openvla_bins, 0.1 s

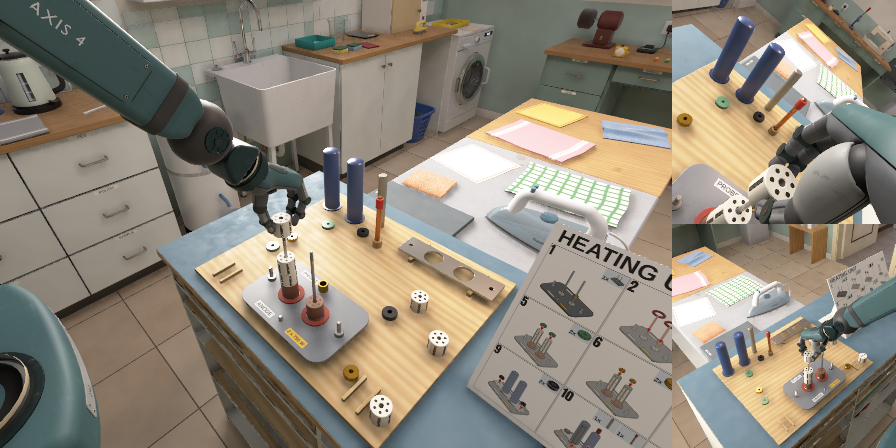R -95 -4 645, -3 77 64, 73 -42 54, 26, tips 15 27 124, 24 69 126, 7 68 125. Base. Camera 592, -2 -80 -60

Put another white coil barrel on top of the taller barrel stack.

128 129 129 128 128 128 31 128 128 128 128 128 128 128 128 128 128 128 128
